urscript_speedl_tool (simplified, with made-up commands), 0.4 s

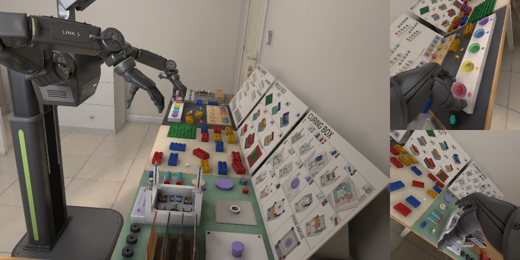R -131 270 850, 0 100 0, 100 0 -2, 81, tips 13 -10 103, 18 89 104, 3 90 105, -11 90 102, -24 88 86. L -60 480 1689, 0 100 0, -77 0 64, 31, tips 13 -9 105, 13 -69 105, 5 -37 61, -8 -34 55, -18 -32 50. Base. Camera 515, 3 36 93, 100 -8 0

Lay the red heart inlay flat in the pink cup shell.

right: speedl(in_tool([0.000, 0.000, 0.000, 0.00, 0.00, 0.00]), a=5)
right: rq_move(0)
right: set_thumb([0.000, 0.000, 0.000])
right: set_index([0.000, 0.000, 0.000])
right: set_middle([0.000, 0.000, 0.000])
right: set_ring([0.000, 0.000, 0.000])
right: set_little([0.000, 0.000, 0.000])
left: speedl(in_tool([0.000, 0.000, 0.002, 0.00, 0.00, 0.00]), a=5)
left: rq_move(181)
left: set_thumb([0.000, -0.014, 0.000])
left: set_index([0.000, 0.011, 0.000])
left: set_middle([0.000, 0.000, 0.000])
left: set_ring([0.000, 0.000, 0.000])
left: set_little([-0.002, 0.000, 0.000])
set_base([0.000, 0.000, 0.000])
